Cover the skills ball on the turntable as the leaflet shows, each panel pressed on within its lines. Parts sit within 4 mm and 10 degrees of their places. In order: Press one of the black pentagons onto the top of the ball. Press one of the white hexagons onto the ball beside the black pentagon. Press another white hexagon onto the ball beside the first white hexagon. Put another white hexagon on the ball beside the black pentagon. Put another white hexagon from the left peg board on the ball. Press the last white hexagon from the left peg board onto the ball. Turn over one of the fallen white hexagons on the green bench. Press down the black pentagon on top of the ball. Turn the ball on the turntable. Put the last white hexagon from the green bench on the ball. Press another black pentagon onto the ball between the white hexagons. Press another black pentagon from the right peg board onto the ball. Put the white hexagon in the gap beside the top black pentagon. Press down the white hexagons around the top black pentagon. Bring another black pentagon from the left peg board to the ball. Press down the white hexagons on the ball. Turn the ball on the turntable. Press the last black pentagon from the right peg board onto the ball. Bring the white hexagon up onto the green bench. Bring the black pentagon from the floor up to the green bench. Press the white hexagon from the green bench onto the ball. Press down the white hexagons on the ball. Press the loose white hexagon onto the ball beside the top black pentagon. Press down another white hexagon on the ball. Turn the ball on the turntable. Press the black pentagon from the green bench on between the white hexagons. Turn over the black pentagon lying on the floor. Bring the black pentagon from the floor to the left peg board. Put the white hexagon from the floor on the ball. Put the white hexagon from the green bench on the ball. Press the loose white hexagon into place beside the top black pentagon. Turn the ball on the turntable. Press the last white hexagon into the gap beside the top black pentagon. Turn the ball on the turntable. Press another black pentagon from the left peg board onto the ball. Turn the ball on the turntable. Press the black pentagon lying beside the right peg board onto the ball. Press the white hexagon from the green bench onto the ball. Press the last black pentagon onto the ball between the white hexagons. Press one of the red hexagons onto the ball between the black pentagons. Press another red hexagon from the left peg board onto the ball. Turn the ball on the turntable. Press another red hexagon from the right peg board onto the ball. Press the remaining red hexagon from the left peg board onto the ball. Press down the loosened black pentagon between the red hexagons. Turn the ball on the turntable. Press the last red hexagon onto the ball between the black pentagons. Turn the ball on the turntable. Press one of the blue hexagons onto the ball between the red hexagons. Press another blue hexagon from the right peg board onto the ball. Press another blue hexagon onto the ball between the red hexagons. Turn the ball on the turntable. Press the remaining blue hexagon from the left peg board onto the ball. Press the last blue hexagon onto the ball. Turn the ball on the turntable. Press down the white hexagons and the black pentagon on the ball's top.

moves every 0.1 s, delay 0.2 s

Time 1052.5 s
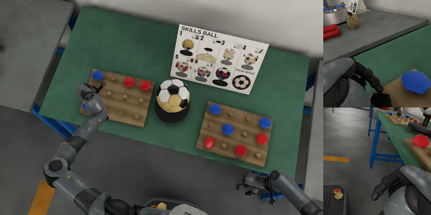C571 R600899280474591467421500562016t516524624i526569625m506544575r487540567e646790227 L416880402520590538591497459018t517478624i526430625m506456575r487460567e405810289

R497503497 L500488499
R497504497 L501487498
R496505496 L503483493500503501500
R496506496 L504479486499507502500
R496506495 L507481476499512504500
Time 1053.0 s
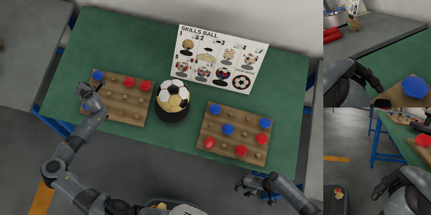C571 R599901279474591467421500562016t516524624i526569625m506544575r487540567e646791227 L417874401520590538591497458017t517477623i526430625m506456575r487460567e404808288

R496506496 L510486466498518505500
R495506496 L512495456498521506500
R495506496 L515504448498522506500
R496506496 L516511444497522506500
R496506496e501503503 L516516443497520505500
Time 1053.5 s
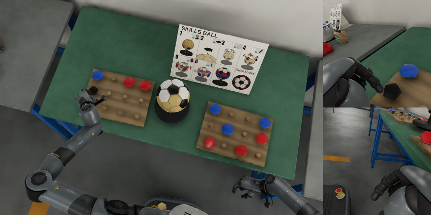C571 R596905277474591467421500562016t516524624i526569625m506544575r487540567e646793227 L421867383521593530575505434017t517477623i526430625m506456575r487460567e396794275

R496506496 L516520444497518505500
R496505497 L516523445497518504500
R496506496 L515524446498517504500
R496506496 L514527446498516504500
R496506496 L514528447498516503500
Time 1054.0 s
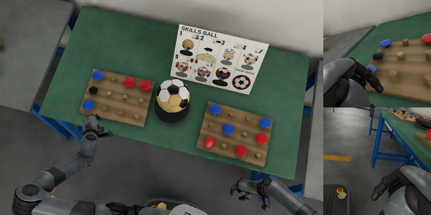C571 R594908275474591467421500562016t516524624i526569625m506544575r487540567e646795227 L430876353520596520546509412017t517477623i526430625m506456575r487460567e394778262

R496506497 L514530448497516503500
R496507497 L513532449497515504500
R497507497 L513533450498515504500
R497506496 L513533451498516504500
R497506496 L513534451498516504500
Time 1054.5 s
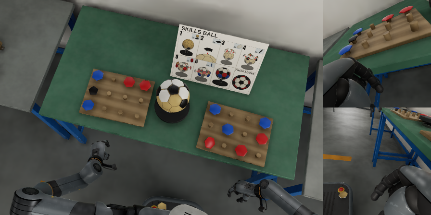C571 R592912273474591467421500562016t516524624i526569625m506544575r487540567e646798227 L437892325516598512518509402017t517477623i526430625m506456575r487460567e394776259

R496507497 L513536453498516504500
R497507497 L513538455498516504500e496531498
R497507497 L512540457498517505500e497533498
R497507496 L511541460498519505500
R497507497 L509541464497519505500
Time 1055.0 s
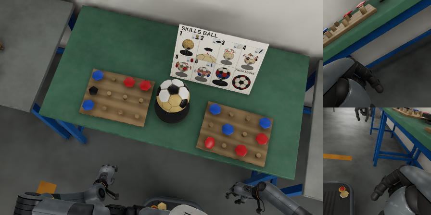C571 R590915271474591467421500562016t516524624i526569625m506544575r487540567e646801227 L445912298510599506487507401017t517477623i526430625m506456575r487460567e392790257

R498506497 L508539471498517505500
R499505498 L506535480498514504500
R499504499 L503530487498510503500
R499503499 L502522494499506502500
L501515497500503501500
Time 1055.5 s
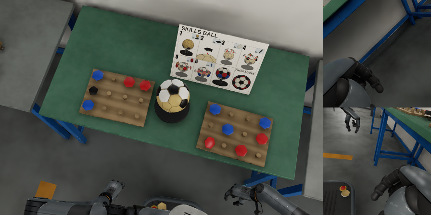C571 R589918269474591467421500562016t516524624i526569625m506544575r487540567e646804227 L449933283502600501457501410017t517477623i526430625m506456575r487460567e392808255

R500501499 L500508499
hold
R500500500
hold
hold
hold
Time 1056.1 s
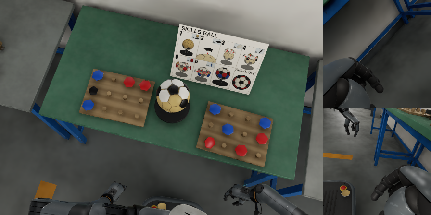C571 R589919269474591467421500562016t516524624i526569625m506544575r487540567e646805227 L449939281500600500453500412017t517477623i526430625m506456575r487460567e394814254

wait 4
R500502500 L500503500
R500507500e500506501 L500507500e500507502
R500512499e500511501 L500512500e500511502
R500515500e500515501 L500515500e500515501
R500519500e500519500 L500519500e500519500
R500523499e500524500 L500523500e500523500
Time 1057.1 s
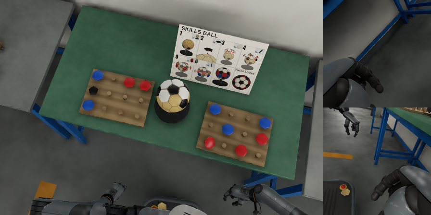C571 R589923269474591467421500562016t516524624i526569625m506544575r487540567e646808227 L449943281500600500453501412017t517477623i526430625m506456575r487460567e394817255

R500525499e500525500 L500525500e501525500
R500524500e500524500 L500524500e501523500
R500521501e500521500 L500521500e500521500
R500521500e500522500 L500521500e500521500
R500521500e500522500 L500521500e500521500
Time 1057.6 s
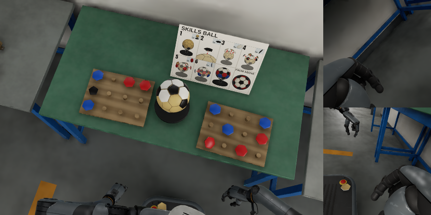C571 R589936269474591467421500562016t516524624i526569625m506544575r487540567e646820227 L449956281500600500453500412017t517477623i526430625m506456575r487460567e394830255

R500520500e500520500 L500520500e500520500
R500520500e500520501 L500520500e500520500
R500519500e500520500 L500520500e500520500
R500520500e500521500 L500520500e500520500
R500520499e500520500 L500519500e500520500
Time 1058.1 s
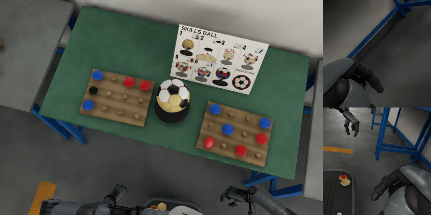C571 R589947269474591467421500562016t516524624i526569625m506544575r487540567e646831227 L449967281500600500453501412017t517477623i526430625m506456575r487460567e394841255

R500521500e500521501 L500521500e500521500
R500520500e500520500 L500520500e500520500
R499519500e500519500 L500519500e500519500
R500518500e500518500 L500518500e500518500
R500517500e500518500 L500518500e500518500
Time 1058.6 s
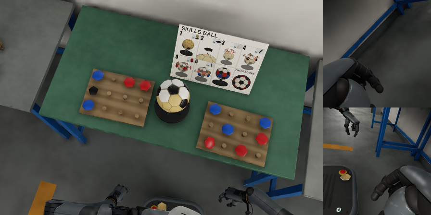C571 R589959269474591467421500562016t516524624i526569625m506544575r487540567e645843227 L449979281500600500453500412017t517477623i526430625m506456575r487460567e394853255

R500519500e500519500 L500519500e500519500
R500520500e500521500 L500520500e500520500
R500520500e500520500 L500520500e500520500
R500519500e500519500 L500519500e500519500
R500518500e500518500 L500518500e500518500
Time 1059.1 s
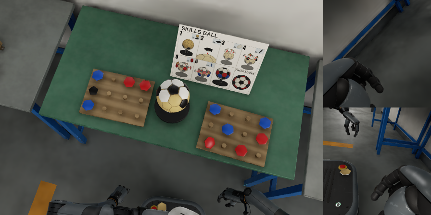C571 R589969269474591467421500562016t516524624i526569625m506544575r487540567e645853227 L449989281500600500453501412017t517477623i526430625m506456575r487460567e394863255

R500518500e500519500 L500518500e500518500
R500518500e500518500 L500518500e500518500
R500518500e500518500 L500518500e500518500
R500517500e500518500 L500517500e500517500
R500516500e500517500 L500516500e499516500
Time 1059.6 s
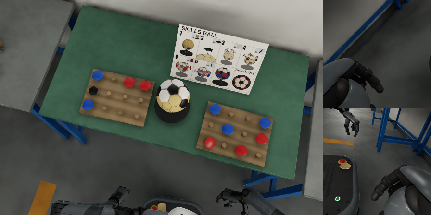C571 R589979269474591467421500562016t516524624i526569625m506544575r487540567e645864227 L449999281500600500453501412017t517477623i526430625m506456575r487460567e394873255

R500514500e501514500 L500513500e498514500
R500509500e501510501 L500509499e498510500
R500504499 L500505499
L500502500
R500501500
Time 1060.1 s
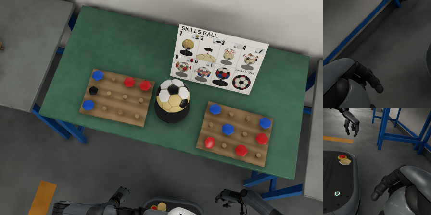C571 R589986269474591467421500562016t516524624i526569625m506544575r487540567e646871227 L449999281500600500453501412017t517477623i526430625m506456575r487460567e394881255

hold
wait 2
Lt500501500i500498500m500500501
Lt500509502i501488502m500499514
Lt500522501i502478501m500488533
Lt500530499i503470498m500458546
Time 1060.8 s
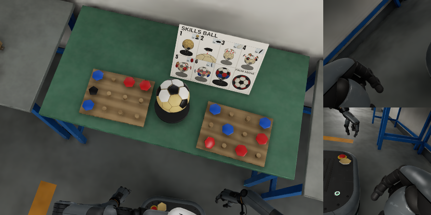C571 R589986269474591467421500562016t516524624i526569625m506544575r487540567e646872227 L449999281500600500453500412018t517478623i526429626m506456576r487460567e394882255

Lt500527497m500445535
Li501486497m500450516
Li501493498m500474501
Lm500488499
Lt500499500i500500501m500497499
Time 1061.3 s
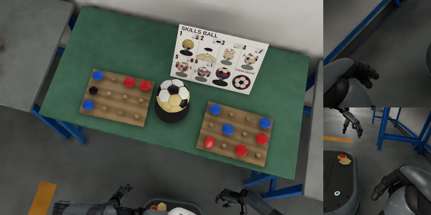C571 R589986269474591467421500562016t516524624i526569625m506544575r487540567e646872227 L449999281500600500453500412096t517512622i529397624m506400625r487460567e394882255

L504499499
L510498497t500497501i500504501m500503500
L519497494
L528495492500501500500t500496502i500499500
L537495490t500496501i500498499
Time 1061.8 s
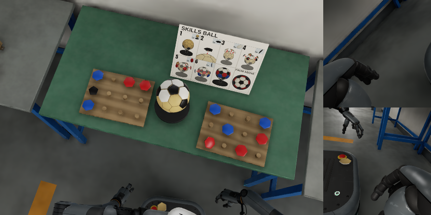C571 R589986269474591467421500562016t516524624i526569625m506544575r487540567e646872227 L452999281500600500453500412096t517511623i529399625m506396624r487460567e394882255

L544495488500501500500t500499500i500498499m500502500
L548497486t500499500i500500499e510526496
L548499486500501500500t500496501i500499500m500504501r500500499e514530497
L548502486t500499500i500497498r500500501e518534495
L548506486500501500500t500498500i500499498m500505500r500500501e521536494
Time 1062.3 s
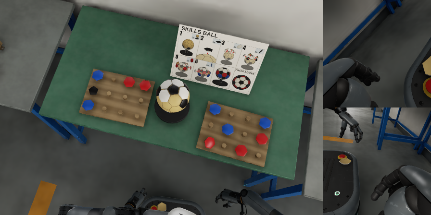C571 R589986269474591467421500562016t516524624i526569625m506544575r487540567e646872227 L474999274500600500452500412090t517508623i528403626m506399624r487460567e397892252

L544508487m500504500e523534494
L539507489500501500500i500500499m500504500e522529495
L530506492i500502500m500502500r500500499
L520505494t500498499i500503500
L511503496t500498500i500502500m500501500
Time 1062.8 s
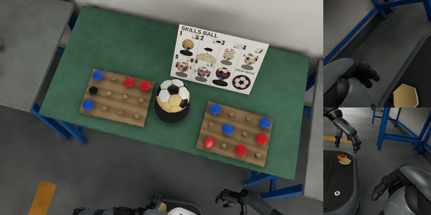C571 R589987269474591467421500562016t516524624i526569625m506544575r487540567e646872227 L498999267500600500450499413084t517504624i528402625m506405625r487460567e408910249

Lt500491501i500504500m500505500r500500498
Lt500497500i500501500m500501500r500500501
Lt500492501i500504501m500503500r500500499
L500500500t500502499i500499500m500498500r500500501
L501501500501500500500m500498500
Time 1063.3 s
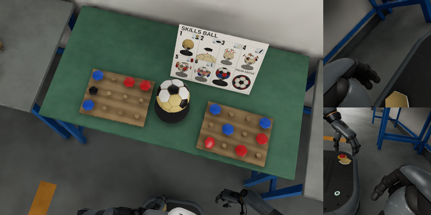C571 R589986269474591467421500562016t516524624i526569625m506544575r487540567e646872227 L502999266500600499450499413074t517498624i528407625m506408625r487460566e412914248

L502503499502499499500
L503506498502498499500
L504508497503497498500
L505510497504497498500t500501500
L505510497504497498500
L504510497503497498500
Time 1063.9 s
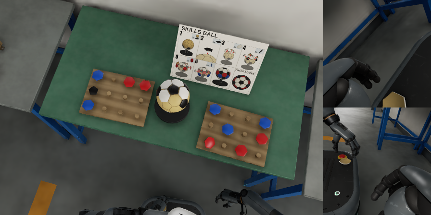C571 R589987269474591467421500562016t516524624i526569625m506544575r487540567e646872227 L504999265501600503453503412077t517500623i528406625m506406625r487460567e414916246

L501511498
L500511500
L500509501
L500506500
L500504500
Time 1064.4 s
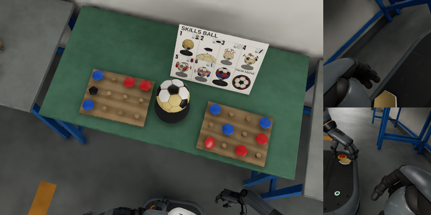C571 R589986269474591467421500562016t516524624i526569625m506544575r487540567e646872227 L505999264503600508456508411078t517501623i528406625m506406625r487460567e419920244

L500502500
hold
hold
L500501502
L501501503
L502500505
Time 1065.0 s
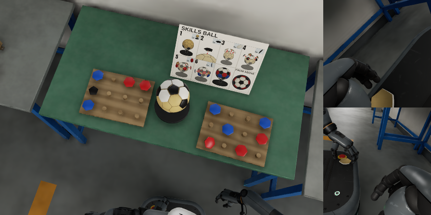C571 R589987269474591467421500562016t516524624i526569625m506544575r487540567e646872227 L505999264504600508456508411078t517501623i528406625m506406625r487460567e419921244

L503500505
L503500505
L502500504
L502499504
L503499504
